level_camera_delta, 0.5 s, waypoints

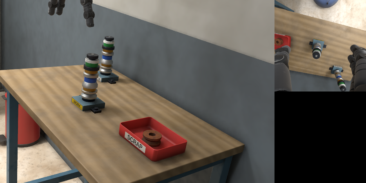R -186 171 1078, 1 100 0, -72 0 69, 152, tips 0 -92 177, 15 91 178, -15 90 178. Camera 497, 5 35 94, 99 -14 0

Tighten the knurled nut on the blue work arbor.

done
